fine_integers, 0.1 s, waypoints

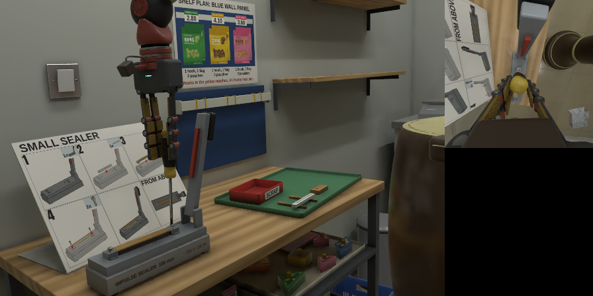R 499 393 241, -1 -1 -100, -85 -52 1, 31. Camera -318 636 380, 90 -41 -17, -42 -90 -5
49908,39317,24061,27320,-15298,-24,3095

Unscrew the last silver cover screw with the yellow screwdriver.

49937,39322,23978,30199,-8231,-130,2157
